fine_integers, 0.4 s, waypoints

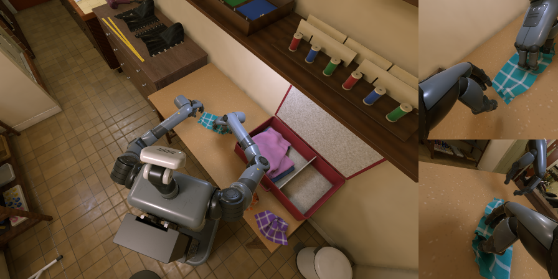R 632 -32 17, 1 0 -100, 18 98 0, 43, tips 17 17 123, 26 76 125, 6 77 124, -13 40 67. L 664 138 85, -1 -1 -100, -91 42 0, 35, tips 17 -21 124, 26 -72 124, 6 -72 124, -13 -41 67. Base. Camera -77 -187 1218, 45 15 -88, 32 -95 0
63196,-3175,1691,2824,31191,36,4342,1718,1676,12345,2619,7604,12468,560,7733,12438,-1311,4034,6669,66434,13805,8467,16912,-26344,36,3476,1729,-2093,12367,2583,-7213,12443,560,-7225,12442,-1314,-4064,6682,0,0,0

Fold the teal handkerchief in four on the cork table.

63010,-3876,1427,2832,31197,15,8240,1741,-542,12267,2771,9700,12336,560,9031,12425,-1323,3985,6639,66479,13809,8440,16911,-26341,31,3492,1721,-2059,12369,2580,-7229,12442,560,-7232,12438,-1337,-4062,6693,-2,-1,-1
